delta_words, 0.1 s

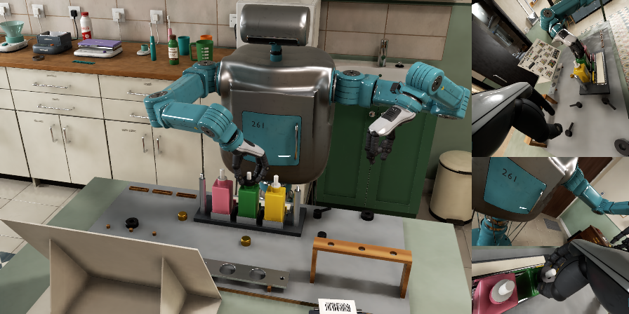R 33 676 1162, -1 100 -1, 90 2 43, 28, tips 15 25 124, 24 69 125, 6 69 124. L 359 579 1103, 0 100 1, 86 0 52, 11, tips 15 -28 124, 15 -65 126, 6 -43 74. Base. Camera 834, 0 46 89, 100 0 0

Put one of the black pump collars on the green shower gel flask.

R left 1 down 2 cw 22 close 15t501513497i499493499m500494498 L right 0 close 1t500500500i500500500m500500500
